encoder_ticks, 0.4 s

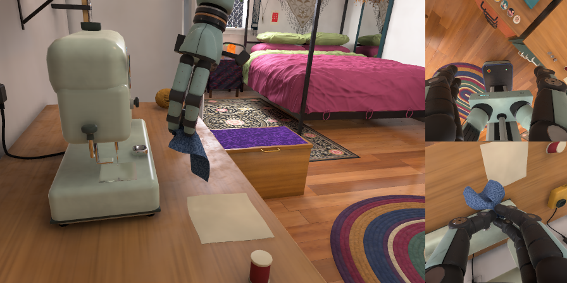R joints 90 1 11 109 9 51 -132, 236 -735 141, 35 -5 -93, 86 40 30, 0, tips 0 -10 176, 15 6 177, -15 3 178. L joints -37 27 -4 76 -48 107 91, 529 -5 372, 0 0 -100, 0 -100 0, 152, tips 0 92 177, 15 -91 178, -15 -91 178. Torso joints 423. Camera 690 -418 320, -81 -46 -36, -50 86 4
3067,2060,2175,3293,2153,2628,548,0,0,-10,176,15,6,177,-15,3,178,1625,2350,1999,2911,1505,3263,3084,152,0,92,177,15,-91,178,-15,-91,178,423

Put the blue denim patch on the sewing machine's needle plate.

3058,2106,2200,3251,2161,2665,417,0,0,3,170,15,-3,173,-15,-8,172,1625,2349,1999,2912,1505,3263,3083,152,0,92,177,15,-91,178,-15,-91,178,423
